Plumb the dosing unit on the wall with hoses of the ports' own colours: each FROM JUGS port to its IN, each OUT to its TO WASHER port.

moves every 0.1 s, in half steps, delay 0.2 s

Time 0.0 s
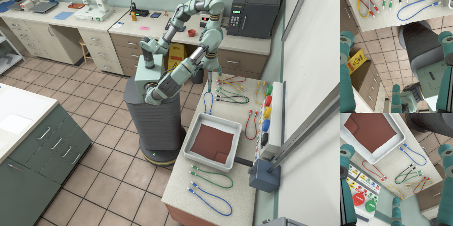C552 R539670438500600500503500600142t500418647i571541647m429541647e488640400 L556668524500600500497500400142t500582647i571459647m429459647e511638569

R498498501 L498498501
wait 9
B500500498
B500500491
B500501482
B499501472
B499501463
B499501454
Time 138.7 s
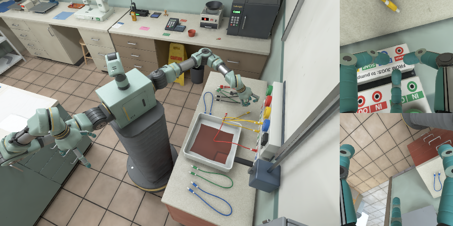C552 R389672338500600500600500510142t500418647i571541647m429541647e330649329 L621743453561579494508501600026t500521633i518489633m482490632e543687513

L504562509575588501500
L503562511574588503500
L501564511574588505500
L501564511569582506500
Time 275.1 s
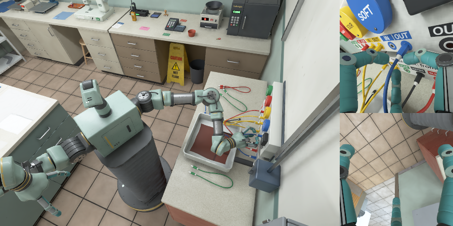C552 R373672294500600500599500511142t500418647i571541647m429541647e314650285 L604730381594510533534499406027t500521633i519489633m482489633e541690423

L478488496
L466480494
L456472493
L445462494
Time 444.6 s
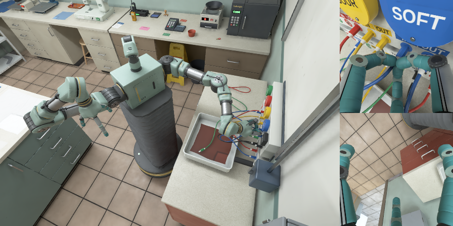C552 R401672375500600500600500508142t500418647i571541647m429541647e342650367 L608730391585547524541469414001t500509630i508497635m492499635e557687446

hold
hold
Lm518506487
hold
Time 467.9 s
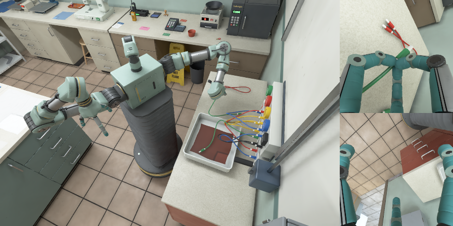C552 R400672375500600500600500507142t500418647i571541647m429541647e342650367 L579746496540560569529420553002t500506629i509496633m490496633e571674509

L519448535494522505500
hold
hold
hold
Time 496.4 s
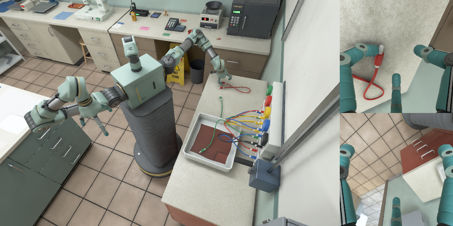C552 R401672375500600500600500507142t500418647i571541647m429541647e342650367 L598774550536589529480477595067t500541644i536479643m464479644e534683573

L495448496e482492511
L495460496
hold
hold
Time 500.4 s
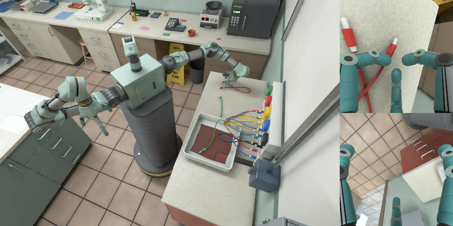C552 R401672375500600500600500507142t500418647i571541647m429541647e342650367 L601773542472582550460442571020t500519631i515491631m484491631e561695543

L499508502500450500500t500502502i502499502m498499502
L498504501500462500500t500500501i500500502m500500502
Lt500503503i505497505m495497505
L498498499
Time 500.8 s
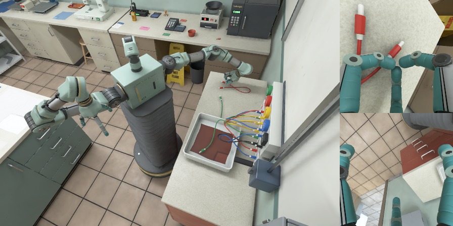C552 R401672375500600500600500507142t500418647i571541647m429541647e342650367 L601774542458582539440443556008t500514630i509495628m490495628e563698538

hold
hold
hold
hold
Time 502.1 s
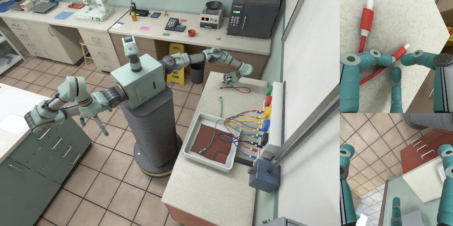C552 R401672375500600500600500507142t500418647i571541647m429541647e342650367 L601778542454582535435443550017t500517633i514492633m486492633e564701535

L498512501
L498510501
L498510501
L496496501
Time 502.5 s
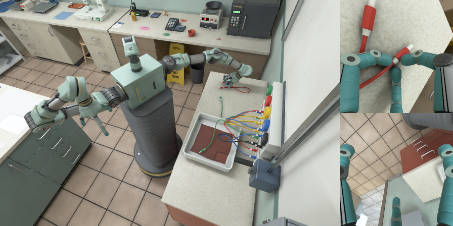C552 R401672375500600500600500507142t500418647i571541647m429541647e342650367 L601780542455582535435443550017t500517632i514492633m486492633e564702534

Li500499500
Lt500499500
hold
hold
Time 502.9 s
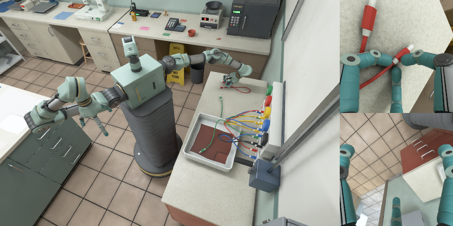C552 R401672375500600500600500507142t500418647i571541647m429541647e342650367 L601780542455582535435443550017t500517632i514492633m486492633e564703534

hold
L498500499502498501500t500495500i496503500m505502500
L498502499
L498504499t500501500i495503500m505503500
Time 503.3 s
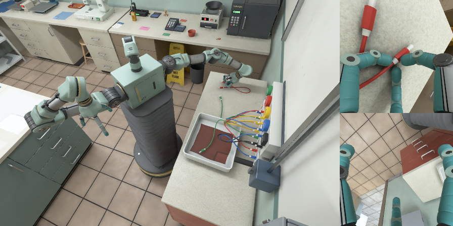C552 R401672375500600500600500507142t500418647i571541647m429541647e342650367 L601780542455582535435443550017t500516632i514492633m486492633e564702534

L499508498t500501500i495503499m505503500
Li494503499m505503500
L498508499i499500499m505503499
Lt500498499i496501497m503501497
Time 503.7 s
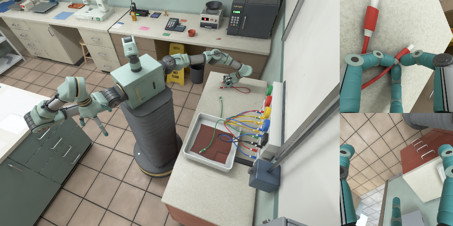C552 R400672375500600500600500507142t500418647i571541647m429541647e342650367 L601780542454582535435442549010t500517632i511494634m492495633e565703533

L498506501t500495498i493502495m505503495
L498502501
L498494501
L498480501503500503500
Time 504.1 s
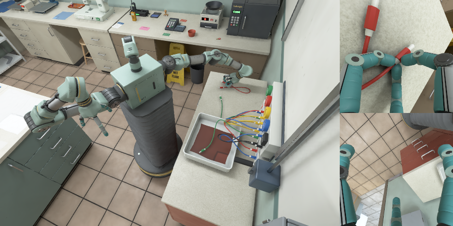C552 R400672375500600500600500507142t500418647i571541647m429541647e342650367 L601780542454582535435442549010t500517632i511495633m492496633e565703532

L498462501510500509500
L498442499517500522500
L498430499525500530500t500499500i493502496m507502496
L499432498524500532500
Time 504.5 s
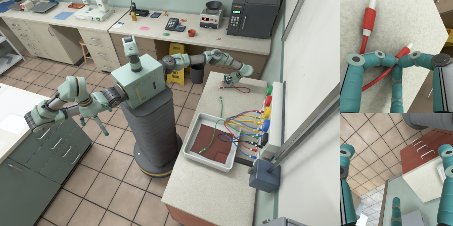C552 R401672375500600500600500507142t500418647i571541647m429541647e342650367 L601778542453580536436440548006t500513630i510496632m492497632e565703532

L499444498521500527500t500498499i492502495m508503495
L496464499514500517500t500497499i490503494m510503494
L494480500m510503494
hold
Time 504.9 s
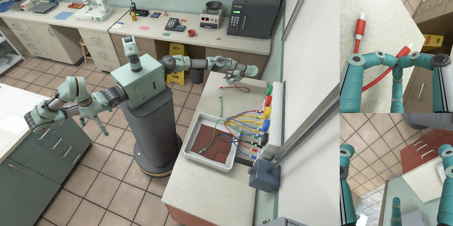C552 R401672375500600500600500507142t500418647i571541647m429541647e342650367 L601768542441567545446426540005t500512630i510497632m492498632e569707517

hold
Lm510503494
hold
L498496499499504502500i489503494
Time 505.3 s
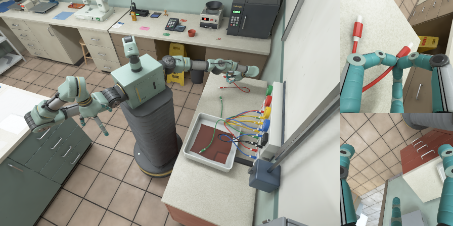C552 R401672375500600500600500507142t500418647i571541647m429541647e342650367 L601766542438563547449422538003t500510630i510497633m492498633e569709512

L498492501497510503500
L497488503495518503500t500498500
L496484507494528500500m511503493
L493480510495536496500i489503493
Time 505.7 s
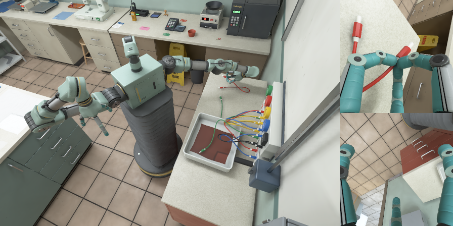C552 R401672375500600500600500507142t500418647i571541647m429541647e342650367 L601766542439563548451422539003t500510630i510498633m492498633e569709511

L494474513495550494500t500498499
L494468513493562494500
L496462515491576495500
L497458518488588497500m512504492
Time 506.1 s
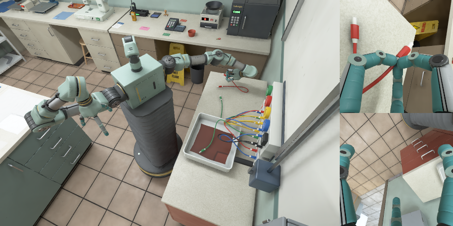C552 R401672375500600500600500507142t500418647i571541647m429541647e342650367 L601764544449564557458423549003t500510630i510498634m492498633e567701527

L498452514490594497500t500497499i488504492
L498446506490596497500
L502440486492592498500
L504434466496586501500i487504491m513504491
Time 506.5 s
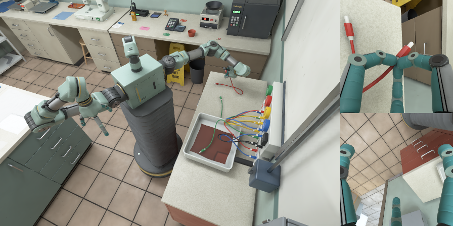C552 R401672375500600500600500507142t500418647i571541647m429541647e342650367 L602757547484569571487428568003t500510630i510498634m492498634e560693545

L508428438500578500500t500497498
L512420416504568499500m513505491
L514414394507560498500t500496498
L517410378509554496500i486505490
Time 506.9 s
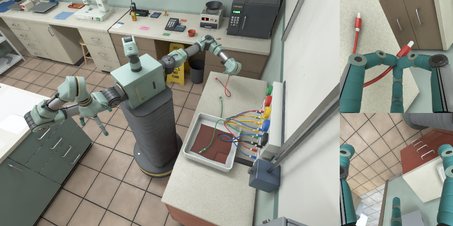C552 R401672375500600500600500507142t500418647i571541647m429541647e342650367 L604747541518571568520429568002t500509630i510498634m492498634e553687555

L515420384509546496500m514505490
L513438406507536496500t500495497i485505489m515505489
L509454428506528495500
L507464440503524497500
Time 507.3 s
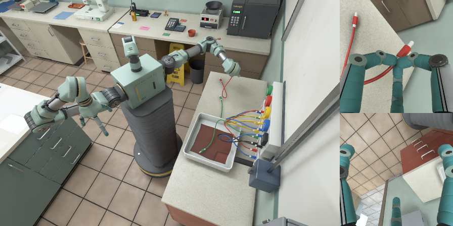C552 R401672375500600500600500507142t500418647i571541647m429541647e342650367 L608734523539567563538426556002t500509630i509498634m492499634e556688551

L506466443503522497500
L507468427503530497500
L510470403503544497500e523486457
L510488380500560500500e521494458
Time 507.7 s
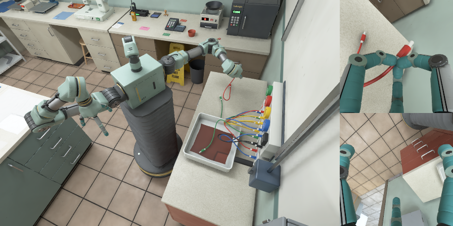C552 R401672375500600500600500507142t500418647i571541647m429541647e342650367 L610728512548565558544424549002t500509630i509498634m492499634e559689546

L510508367498572501500e518500466
L510536365496582505500e510510480
Re501500502 L510558367495590509500e505518491
L514578373494594513500
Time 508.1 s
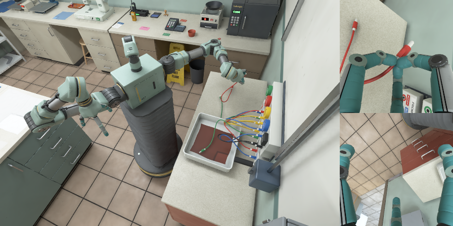C552 R401672375500600500600500507142t500418647i571541647m429541647e342650367 L612727493564565541556424532002t500509630i509498634m492499634e563687540

L523590378494596515500
L533592389496590513500
L539586401499584512500
L542574421499570510500
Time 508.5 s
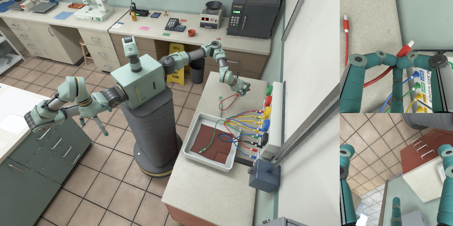C552 R400672375500600500600500507142t500418647i571541647m429541647e342650367 L615740472571571504571429502002t500509630i509498634m492499634e563690538

L543562440499556510500
L539546459500540508500
L532530476499526504500
L520516487499514502500
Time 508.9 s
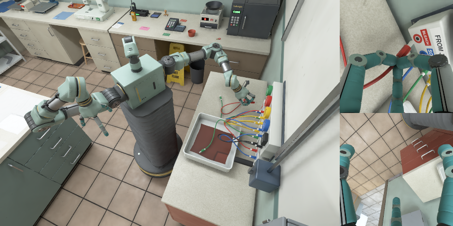C552 R401672375500600500600500507142t500418647i571541647m429541647e342650367 L622752458563575479571434474002t500509630i509498634m492499634e564693536

hold
hold
hold
L499498502
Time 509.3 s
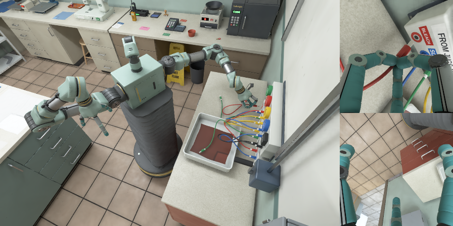C552 R401672375500600500600500507142t500418647i571541647m429541647e342650368 L625755455560576473569435468002t500509630i509498634m492499634e565694535

hold
L499498502500502500500
L502496501501504502500
L504496499503506505500
L509496498504510507500
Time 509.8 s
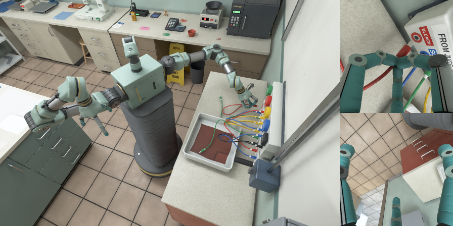C552 R401672375500600500600500507142t500418647i571541647m429541647e342650368 L626756455559576473569435468002t500509630i509498634m492499634e565694534

L509496498504512509500
L509496498504510509500
L506496500502508507500
L502496499
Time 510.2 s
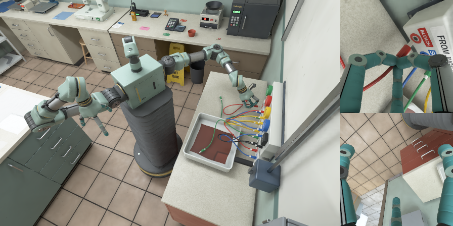C552 R401672375500600500600500507142t500418647i571541647m429541647e342650367 L627756455555579472570438463002t500509630i509498634m492499634e565694534

hold
L498496499500502500500
hold
hold
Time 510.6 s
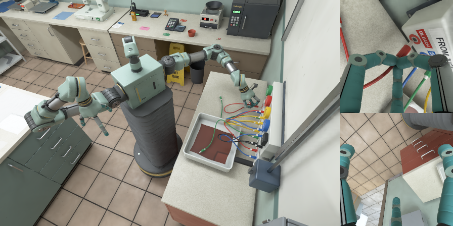C552 R401672375500600500600500507142t500418647i571541647m429541647e342650367 L628756454552580471570440461002t500509630i509498634m492499634e566693533

L502496501
L504496501
L509496498
L511496497
L512496495
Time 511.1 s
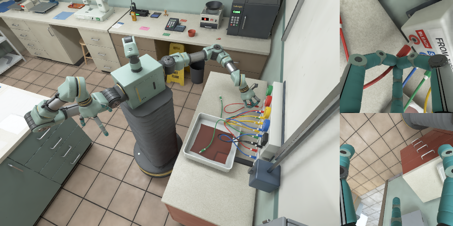C552 R401672375500600500600500507142t500418647i571541647m429541647e342650368 L628756454552580471570440461002t500509630i509498634m492499634e566693533

L512496495
L509496496
L509496498m515506489
hold
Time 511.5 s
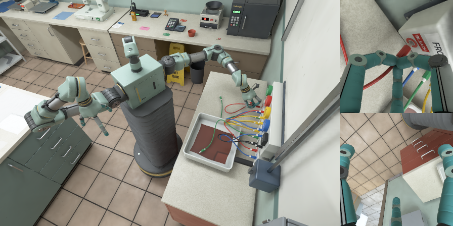C552 R401672375500600500600500507142t500418647i571541647m429541647e342650367 L630756453552580471570441460002t500509630i509498634m492498634e566694531

L507496498
Li485506489
hold
hold
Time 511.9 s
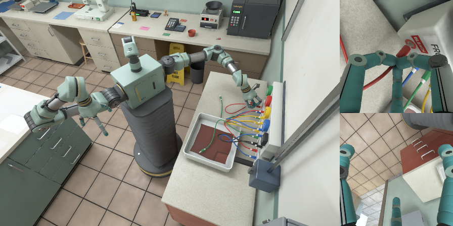C552 R400672375500600500600500507142t500418647i571541647m429541647e342650367 L631755453552580471570440460002t500509630i509497634m492498634e567694531

hold
hold
hold
L507498498500500494500
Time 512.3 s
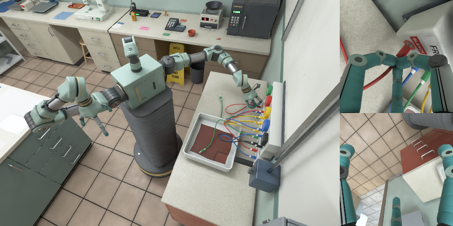C552 R401672375500600500600500507142t500418647i571541647m429541647e342650367 L631755453552580471570440461002t500509630i509497634m492498634e567694530

L514498496497500489500
L519496493494500484500
L524496490493500481500
L528496489492500483500
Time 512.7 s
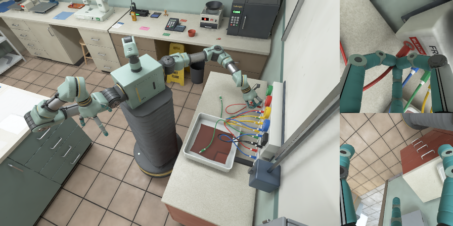C552 R400672375500600500600500507142t500418647i571541647m429541647e342650367 L632755453554579470568438461002t500508630i509497634m492497634e567694530

L531496486
L528496489496500493500t500497498
L523494492
hold
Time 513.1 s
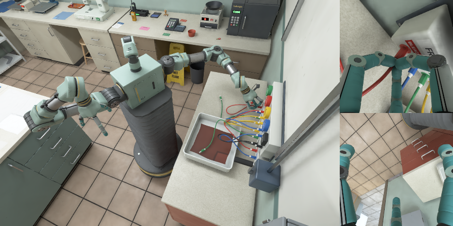C552 R400672375500600500600500508142t500418647i571541647m429541647e342650367 L634755452560574468563432463002t500506629i509494634m491495634e567695531

hold
hold
L504502499500500500500
hold
hold
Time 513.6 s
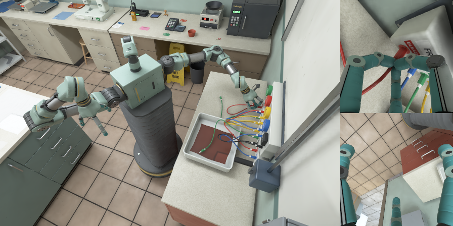C552 R400672375501600500600499507142t500418647i571541647m429541647e342650367 L634755452560573468563432463002t500505629i509493634m491494634e567695530

L507500498
hold
hold
L502500501
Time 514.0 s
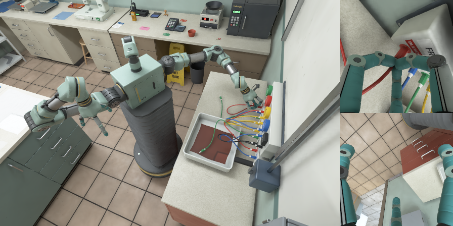C552 R400672375500600500600500507142t500418647i571541647m429541647e342650367 L634755452560573468563432463002t500507629i509495634m491496634e566695531

L493500504
L490500505
hold
hold
hold
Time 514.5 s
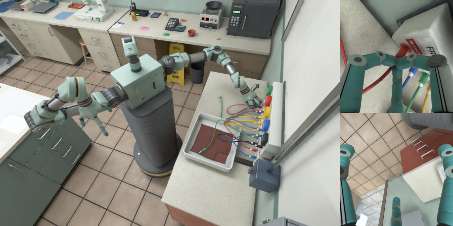C552 R401672375500600500600500507142t500418647i571541647m429541647e342650367 L633756452560573468563432463001t500508630i509497634m492498634e566695532

hold
hold
Lt500496498i486505490m515505490
Li486505489m515505489
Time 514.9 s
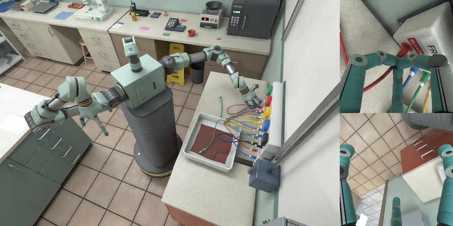C552 R401672375500600500600500507142t500418647i571541647m429541647e342650368 L633756452560573468563432463001t500509630i509498634m492499634e566695532

Lt500498498i489503491m512503491
Lt500505500i498498495m502498495
Lt500511503i507493498m492492498
L498496501t500511503i509491499m490491499
Li510491500m490490500
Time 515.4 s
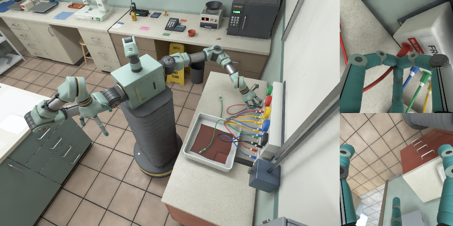C552 R401672375500600500600500507142t500418647i571541647m429541647e342650368 L633756452560573468563432463004t500511630i509498633m491499633e566695533

Li505496500m494495500
Li502499500m498498500
hold
L500498500
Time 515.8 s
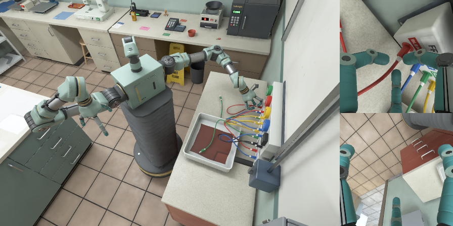C552 R400672375500600500600500507142t500418647i571541647m429541647e342650368 L633756453560573468563432463027t500521633i518489632m481489632e566695533

L502498501
hold
L500496500
L498494501
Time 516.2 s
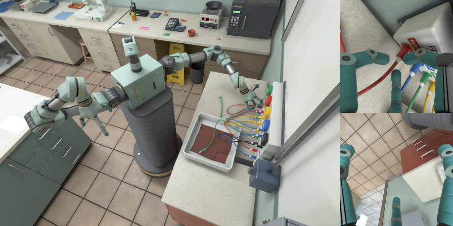C552 R401672375500600500600500507142t500418647i571541647m429541647e342650367 L633756452560573468563432463027t500521633i518489632m481489632e566695532

L496490501
L493484504
L487474509
L478464512
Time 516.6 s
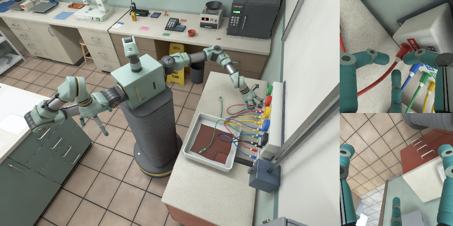C552 R401672375500600500600500507142t500418647i571541647m429541647e342650368 L633756452560573468563432463027t500521633i518489632m481489632e566695532

L468452516
L461442518
L456432523
L456434521
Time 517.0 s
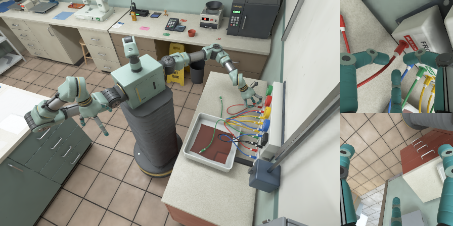C552 R401672375500600500600500507142t500418647i571541647m429541647e342650368 L630750454560573468563432463027t500521633i518489632m481489632e565694535

L461442518
L474460511
hold
hold
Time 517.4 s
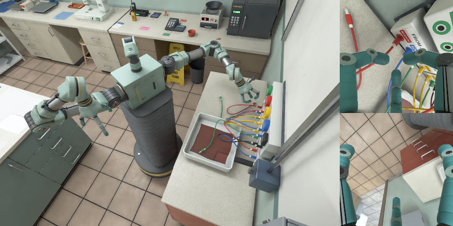C552 R401672375500600500600500507142t500418647i571541647m429541647e342650367 L623740457560573468563432463027t500521633i518489632m481489632e562691541

hold
L498496501
hold
L499500504499498502500
L504512509501492504500
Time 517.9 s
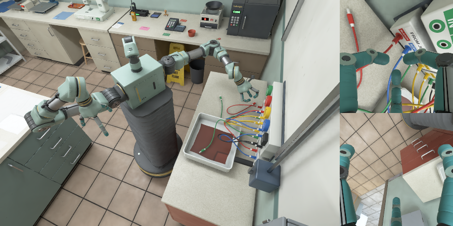C552 R401672375500600500600500507142t500418647i571541647m429541647e342650367 L622739457560573468563432463027t500521633i518489632m481489632e562690542

L513528518500480508500
L528546533500462513500
L546564551499442516500
L560580566500422521500
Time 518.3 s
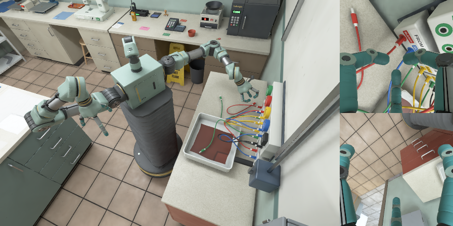C552 R401672375500600500600500507142t500418647i571541647m429541647e342650367 L623742459560575471567434467027t500521633i518489632m481489632e562690542

L566592574500410521500
L561598568501410517500
L548598556502420513500e529528415
L531588536504440507500e522530423
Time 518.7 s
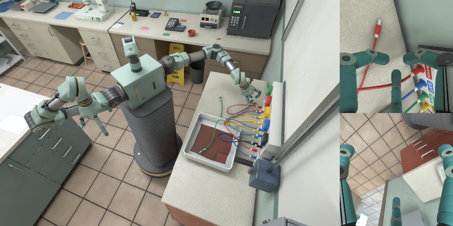C552 R401672375500600500600500507142t500418647i571541647m429541647e342650367 L633755470558581496582442498027t500521633i518489632m481489632e565693535

L517572522503458503500
L507548512
L500530506
L499514504500496500500
